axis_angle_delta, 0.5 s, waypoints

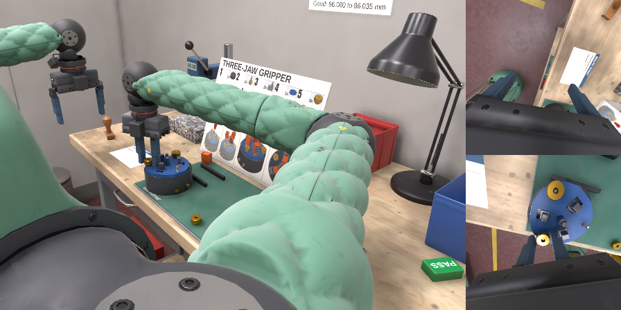R 596 400 84, -1 0 -100, 23 -97 0, 31. L 564 628 169, 1 0 -100, 98 -19 1, 105. Camera 11 -320 508, 72 55 -41, 61 -80 0

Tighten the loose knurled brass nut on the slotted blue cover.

right position: 0.1 -0.1 0.1; rotation: 0.00 0.01 1.00 64.5
left position: 0.0 0.0 -0.1; rotation: -0.55 0.09 0.83 0.2
